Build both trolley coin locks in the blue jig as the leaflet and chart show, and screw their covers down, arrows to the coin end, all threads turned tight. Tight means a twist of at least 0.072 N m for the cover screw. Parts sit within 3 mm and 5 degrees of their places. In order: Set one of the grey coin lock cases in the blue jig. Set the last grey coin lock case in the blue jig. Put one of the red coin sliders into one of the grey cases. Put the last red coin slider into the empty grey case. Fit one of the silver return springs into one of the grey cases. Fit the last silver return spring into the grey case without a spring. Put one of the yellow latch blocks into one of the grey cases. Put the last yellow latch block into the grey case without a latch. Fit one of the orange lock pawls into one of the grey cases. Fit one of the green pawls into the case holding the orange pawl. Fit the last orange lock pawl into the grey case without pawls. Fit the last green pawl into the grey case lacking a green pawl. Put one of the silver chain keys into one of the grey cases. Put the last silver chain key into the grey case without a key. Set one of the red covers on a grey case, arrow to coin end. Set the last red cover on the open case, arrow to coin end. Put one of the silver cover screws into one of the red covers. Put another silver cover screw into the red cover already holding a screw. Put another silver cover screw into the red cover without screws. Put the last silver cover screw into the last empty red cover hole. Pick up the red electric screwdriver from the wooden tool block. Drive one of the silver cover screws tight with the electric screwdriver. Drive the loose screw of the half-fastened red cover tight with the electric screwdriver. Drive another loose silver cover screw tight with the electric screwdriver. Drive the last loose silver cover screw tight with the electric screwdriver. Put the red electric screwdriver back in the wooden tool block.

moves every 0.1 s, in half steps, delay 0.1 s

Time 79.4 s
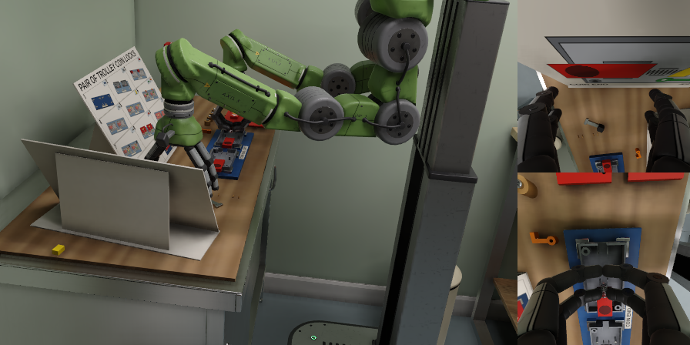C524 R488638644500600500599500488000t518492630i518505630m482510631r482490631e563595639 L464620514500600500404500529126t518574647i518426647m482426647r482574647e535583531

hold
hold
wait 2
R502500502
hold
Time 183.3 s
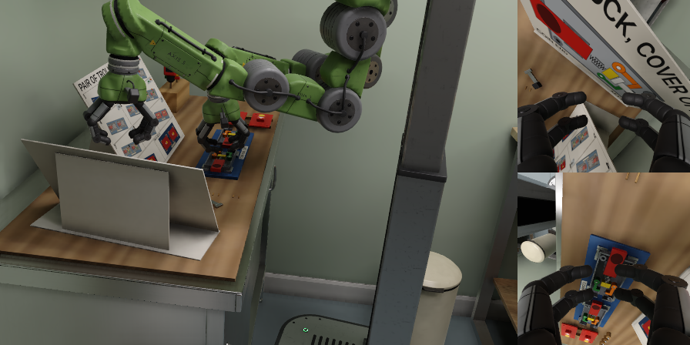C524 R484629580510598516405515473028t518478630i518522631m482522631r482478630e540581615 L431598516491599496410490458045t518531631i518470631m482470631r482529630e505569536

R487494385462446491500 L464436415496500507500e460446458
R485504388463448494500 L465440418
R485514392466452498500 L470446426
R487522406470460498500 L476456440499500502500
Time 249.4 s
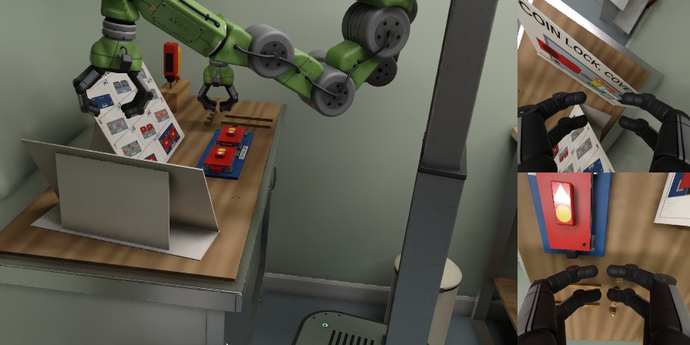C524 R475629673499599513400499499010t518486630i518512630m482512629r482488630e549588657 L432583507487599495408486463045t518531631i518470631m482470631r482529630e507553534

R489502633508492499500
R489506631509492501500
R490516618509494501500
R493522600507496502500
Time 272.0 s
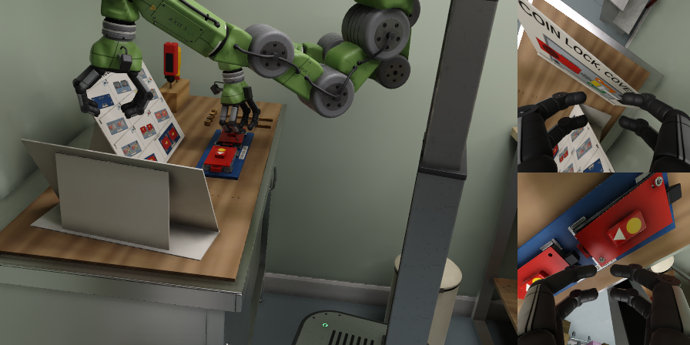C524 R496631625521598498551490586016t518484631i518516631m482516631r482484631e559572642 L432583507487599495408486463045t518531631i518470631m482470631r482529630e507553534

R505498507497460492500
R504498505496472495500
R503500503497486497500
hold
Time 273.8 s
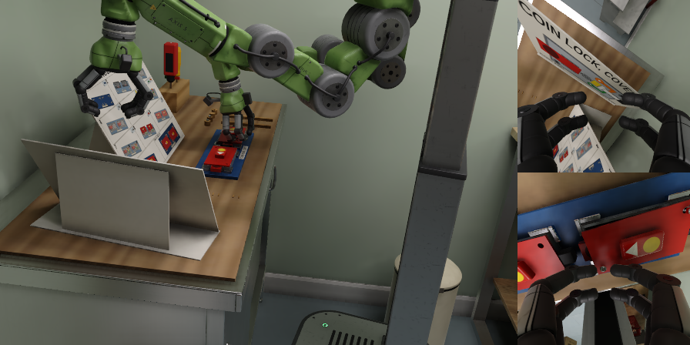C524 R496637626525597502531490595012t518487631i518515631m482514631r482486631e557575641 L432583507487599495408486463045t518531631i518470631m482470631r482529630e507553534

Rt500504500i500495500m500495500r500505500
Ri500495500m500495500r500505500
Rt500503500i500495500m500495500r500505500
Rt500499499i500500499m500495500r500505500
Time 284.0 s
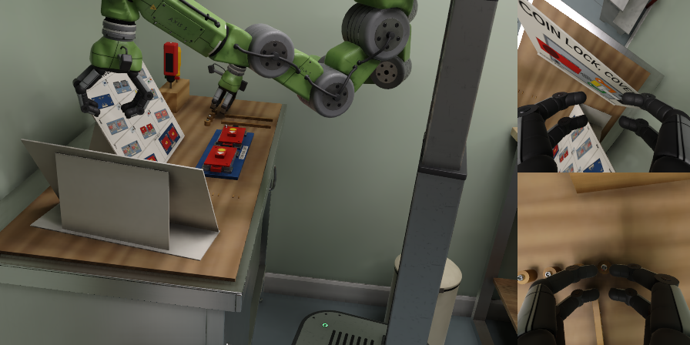C524 R475643707467594508522500598014t518485631i518515631m482514630r482486630e564591667 L432583507487599495408486463045t518531631i518470631m482470631r482529630e507553534

R504480501
R504468501
R506460500
R508456499
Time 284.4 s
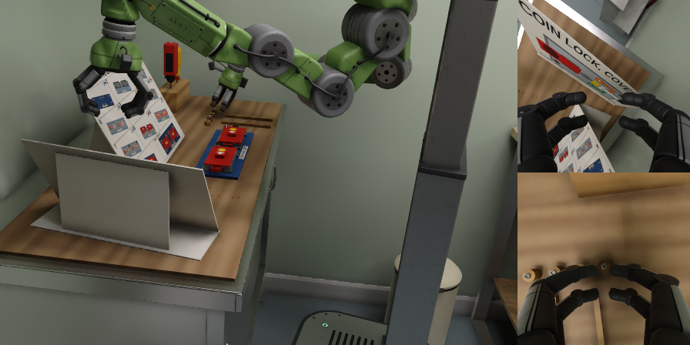C524 R475638708467594508522500598014t518485631i518515631m482514630r482485630e564589667 L432583507487599495408486463045t518531631i518470631m482470631r482529630e507553534

R508464499
hold
hold
hold
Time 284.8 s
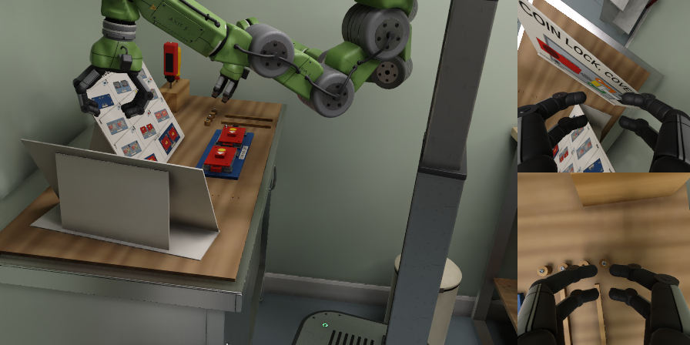C524 R476633707467594508522500598014t518485631i518515631m482514630r482485630e565587667 L432583507487599495408486463045t518531631i518470631m482470631r482529630e507553534

hold
R504496492496510501500t500495499i500505499m500506500r500495500
R505492483492520501500t500489500i500511499m500511500r500489500
R508490474485534501500t500489501i500510500m500511500
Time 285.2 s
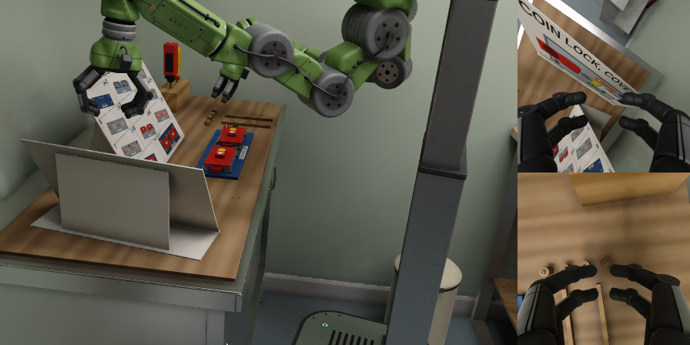C524 R476632706467594507528502596022t518480631i518519630m482519630r482481631e565587667 L432583507487599495408486463045t518531631i518470631m482470631r482529630e507553534

R508490470483548500500t500493500
R508492463478562499500
R510494461477570500500t500500499
R510494461475574500500
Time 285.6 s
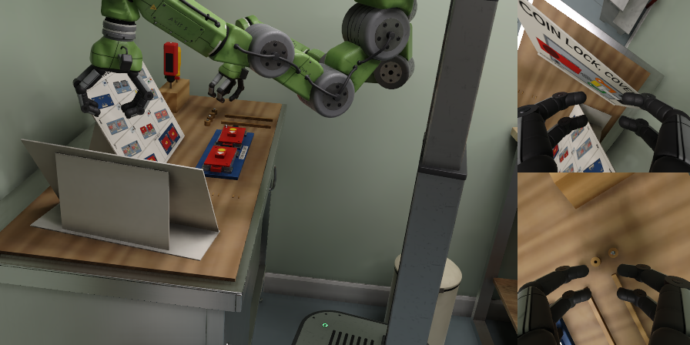C524 R477630698470595507564515576036t518474631i518525631m482526631r482474631e566588664 L432583507487599495408486463045t518531631i518470631m482470631r482529630e507553534

R510494463475576500500
R510494463474578498500
R511496464476576498500
R510496467478576499500
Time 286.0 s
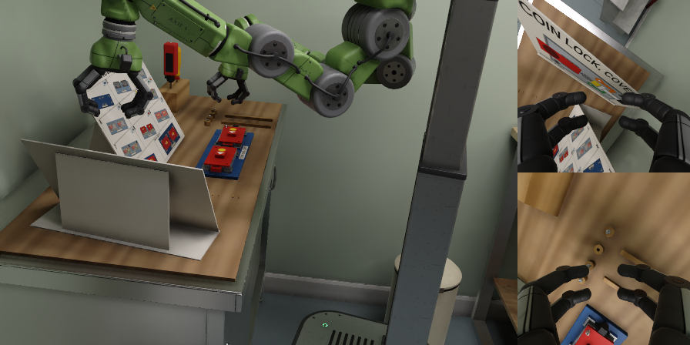C524 R479630691474596506593523529036t518474630i518526631m482526631r482474631e566590662 L432583507487599495408486463045t518531631i518470631m482470631r482529630e507553534

R508498468478578499500e495500491
R508496468478578499500
R510498467480578497500
R510500469480578497500
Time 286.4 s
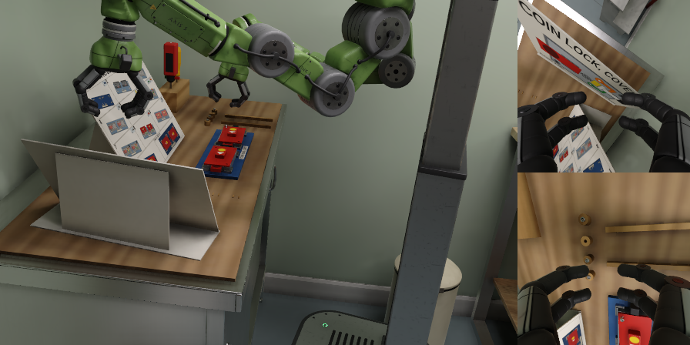C524 R481629684478597505594522473036t518474630i518526631m482526631r482474631e566590660 L432583507487599495408486463045t518531631i518470631m482470631r482529630e507553534

R508498470482580498500
R508498470482580498500
R508500470484578497500
R508500470484578497500
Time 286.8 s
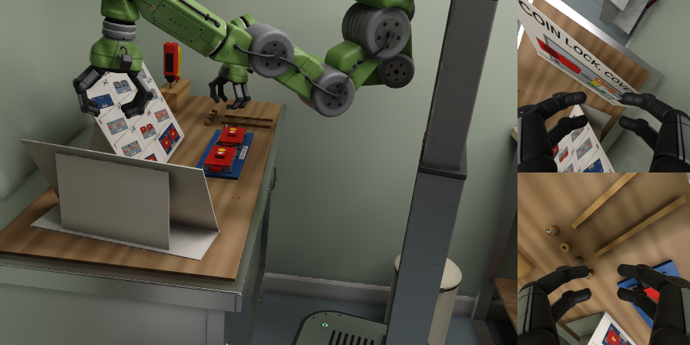C524 R482629678482598504569516430036t518474630i518526631m482526631r482474631e565592658 L432583507487599495408486463045t518531631i518470631m482470631r482529630e507553534

R508500470484580497500
R508498470484580497500
R508498470486578496500
R508498470488580496500
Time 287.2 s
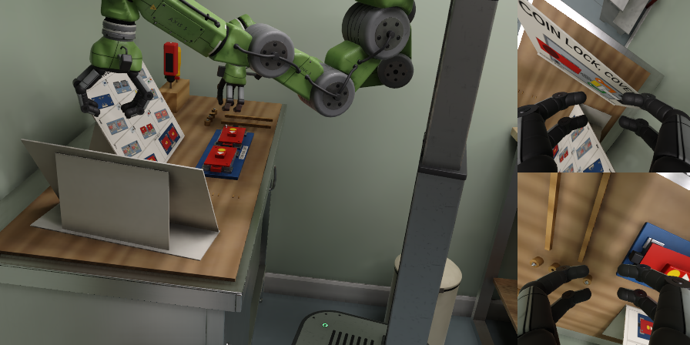C524 R484629671486599503514505401036t518474630i518526631m482526631r482474631e564594656 L432583507487599495408486463045t518531631i518470631m482470631r482529630e507553534

R508500470488580496500
R508500468490580497500
R510500467490578497500
R510498467490578495500
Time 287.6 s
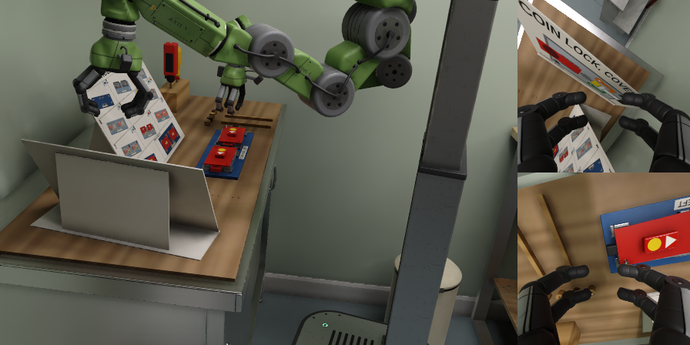C524 R485629664490599502459498409036t518474630i518526631m482526631r482474631e562596654 L432583507487599495408486463045t518531631i518470631m482470631r482529630e507553534

R510498467492580494500
R509498465492580494500
R510500463494580496500
R510500461494580496500
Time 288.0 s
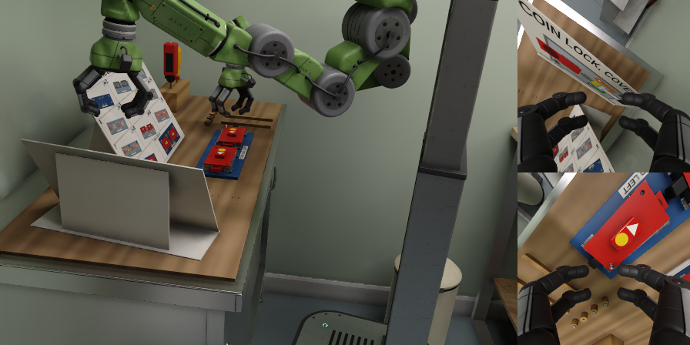C524 R487629656495600501416496445036t518474630i518526631m482526631r482474631e561597652 L432583507487599495408486463045t518531631i518470631m482470631r482529630e507553534

R511500460496578495500
R510498463496570495500
R511498464496560495500
R509498471497544497500
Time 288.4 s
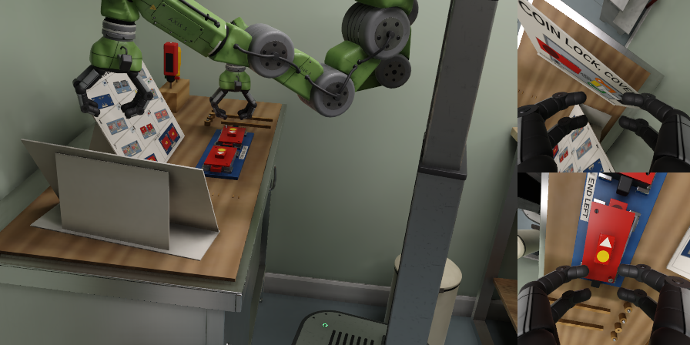C524 R488629649499600501401499488036t518474630i518526631m482526631r482474631e561596650 L432583507487599495408486463045t518531631i518470631m482470631r482529630e507553534

R507498478497532499500
R505498490
R503500497500506500500
hold
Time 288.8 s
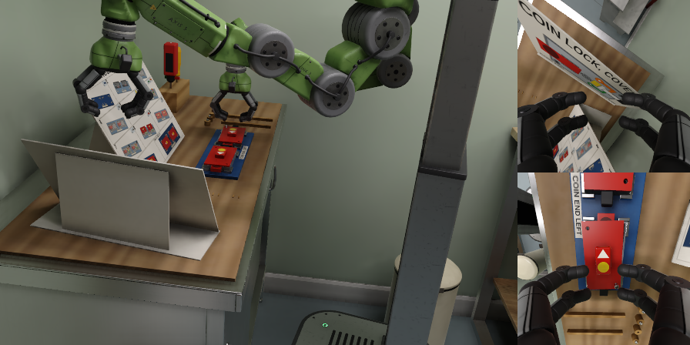C524 R489629645500600500400500507036t518474630i518526631m482526631r482474631e561595648 L432583507487599495408486463045t518531631i518470631m482470631r482529630e507553534

hold
R501508491
R502520480e498510494
R502532480500502500500e502512493
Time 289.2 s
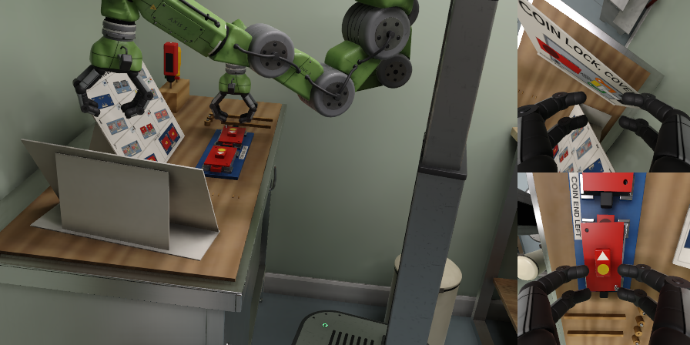C524 R489631643500600500400500507036t518474630i518526631m482526631r482474631e561596648 L432583507487599495408486463045t518531631i518470631m482470631r482529630e507553534

R502538487e507512495
R502534495
R504522499
R503510501
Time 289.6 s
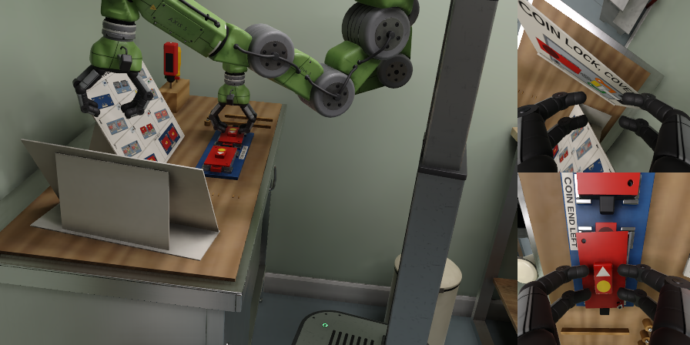C524 R489638641500600500400500508036t518474630i518526631m482526631r482474631e562599647 L432583507487599495408486463045t518531631i518470631m482470631r482529630e507553534

hold
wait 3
Rt500503500i500497500m500497500r500503500
R504500501498500501500t500509500i500491500m500492500r500508500
Rt500504500i500497500m500497500r500503500
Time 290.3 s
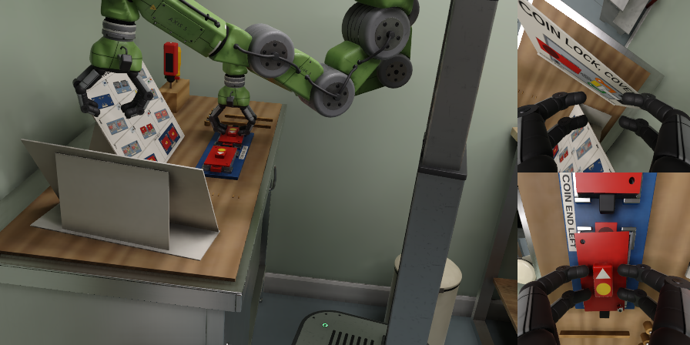C524 R489639641500600500400500508035t518475630i518525631m482526631r482475631e562599647 L432583507487599495408486463045t518531631i518470631m482470631r482529630e507553534

Rt500502499i500496498m500497498r500503498
Rt500502498i500494496m500494497r500506497
Rt500505497i500491495m500491496r500509496
Rt500505498i500493497
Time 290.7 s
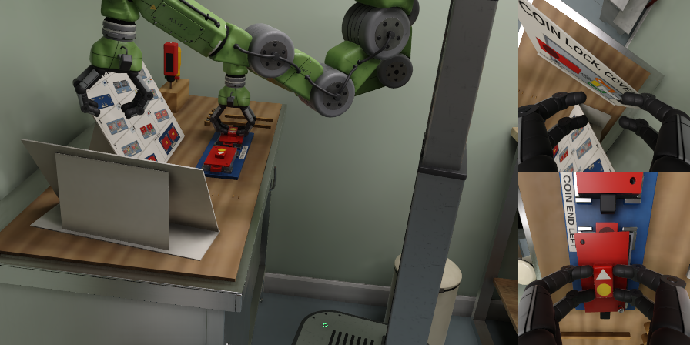C524 R489639641500600499400500508022t518480629i518519629m482519629r482481629e563599647 L432583507487599495408486463045t518531631i518470631m482470631r482529630e507553534

Rt500505499i500493498
hold
hold
Rt500504498i500493497
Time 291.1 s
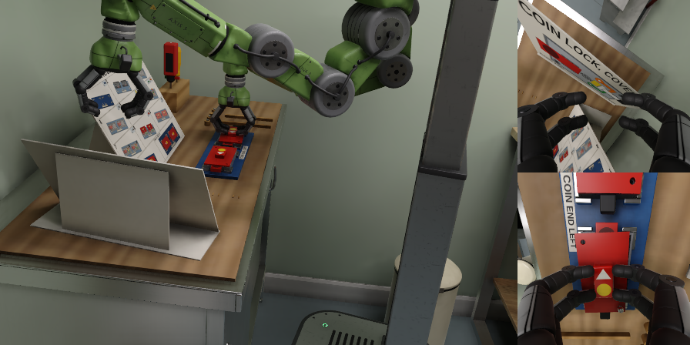C524 R489639641500600499400500508021t518481630i518519629m482519629r482481629e563599647 L432583507487599495408486463045t518531631i518470631m482470631r482529630e507553534

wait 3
R503498501
R503498501500502500500
R501498502500504500500
R501498502500506500500
R498498501
R500498500500504500500
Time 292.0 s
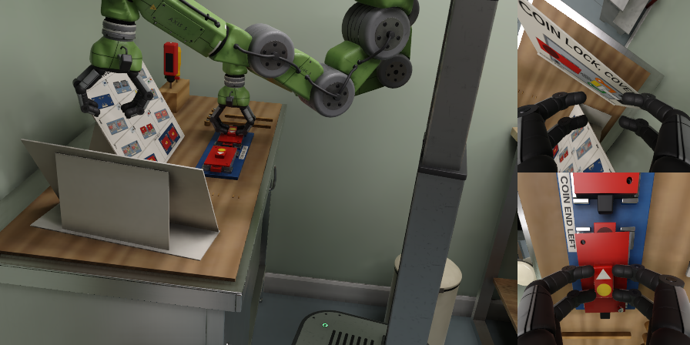C524 R488639641500600499401500511021t518481630i518519629m482519629r482481629e562599647 L432583507487599495408486463045t518531631i518470631m482470631r482529630e507553534

R501498502500504500500
R503500501
hold
hold
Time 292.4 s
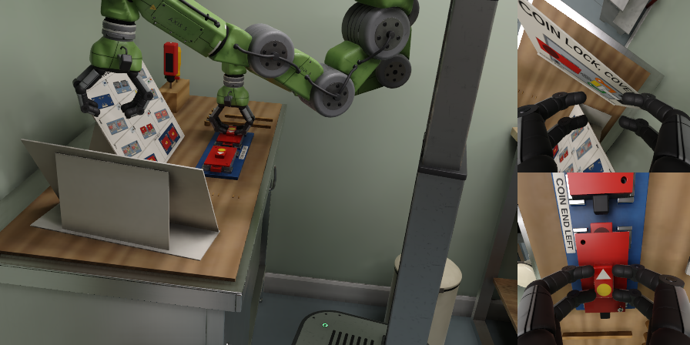C524 R488639641500600499401500513021t518481630i518519629m482519629r482481629e562599647 L432583507487599495408486463045t518531631i518470631m482470631r482529630e507553534

hold
Rt500502499i500496499m500497499r500503499
Rt500500499i500499500m500499500r500501500
Rt500499500i500501500m500501500r500499500
Rt500498500i500502500m500502500r500498500
Rt500498500i500502500m500502500r500498500
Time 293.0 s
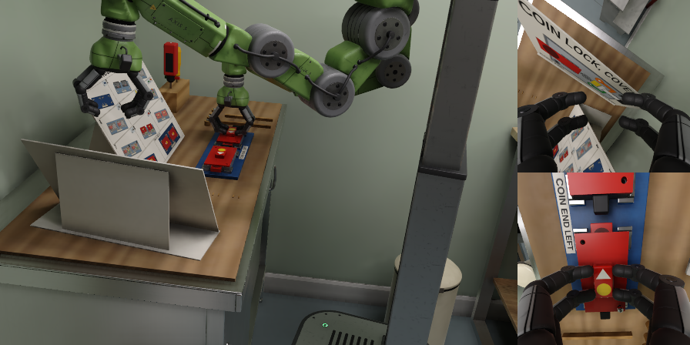C524 R488639641500600499401500513025t518479630i518520630m482521629r482480629e562599647 L432583507487599495408486463045t518531631i518470631m482470631r482529630e507553534

Rt500497500i500503500m500503500r500497500
hold
Ri500503500
Rt500499501m500501501r500498501
Rt500499501m500501501
R503494501
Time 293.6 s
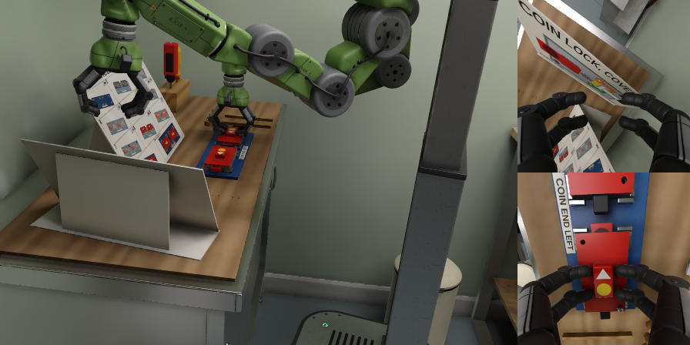C524 R488639641500600499401500513031t518476630i518524630m482523630r482477630e562599647 L432583507487599495408486463045t518531631i518470631m482470631r482529630e507553534

R503488501
R504476505
R504466511i500501501
R504460518
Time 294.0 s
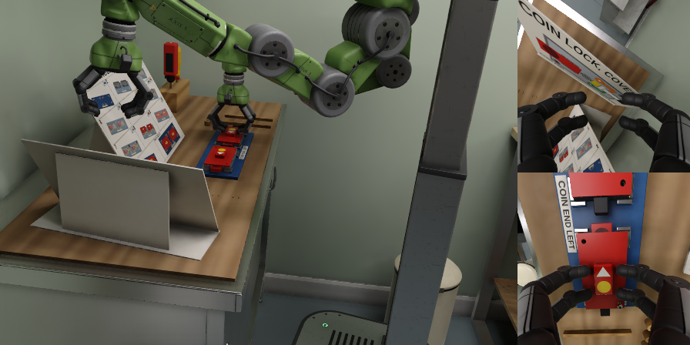C524 R488636641500600499401500513032t518476631i518524630m482524630r482476630e561597647 L432583507487599495408486463045t518531631i518470631m482470631r482529630e507553534

R505464521
R505472520
hold
Re509470501
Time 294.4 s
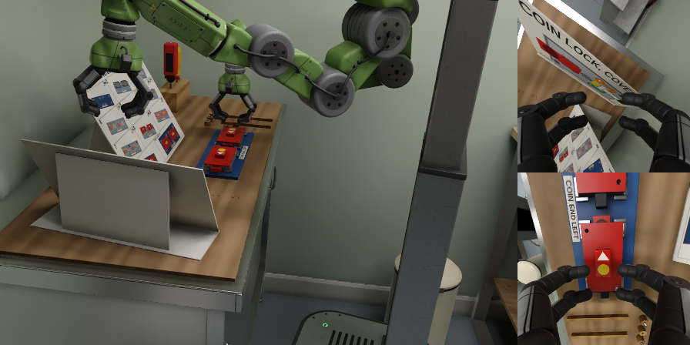C524 R488629645500600499401500513033t518476631i518525631m482524630r482476630e561593649 L432583507487599495408486463045t518531631i518470631m482470631r482529630e507553534

hold
hold
R500498519501496502500t500505500i500495500m500495500r500505500
R495498540501490502500
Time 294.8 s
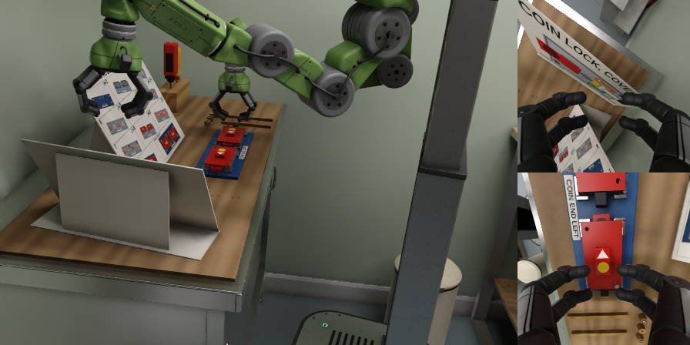C524 R488629645500600499401500513033t518476631i518525631m482524630r482476630e561593648 L432583507487599495408486463045t518531631i518470631m482470631r482529630e507553534

R485498567503480503500t500505500i500495500r500505500
R477498586506470504500t500503500i500495500m500495500r500505500
R468498609508456506500i500495500m500495500r500505500
R464498621509446507500t500502500i500495500
